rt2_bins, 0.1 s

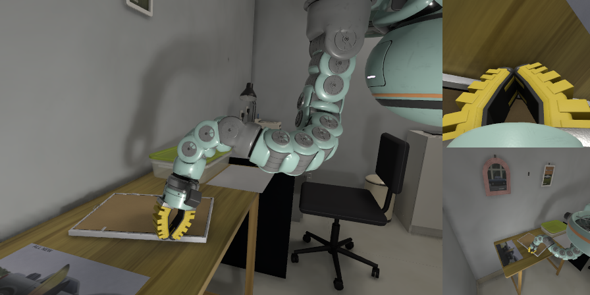R 548 239 34, 19 27 -94, 61 72 33, 0. Camera 284 684 327, 31 -93 -20, -95 -32 3

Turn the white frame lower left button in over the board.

0 128 128 127 128 128 126 255
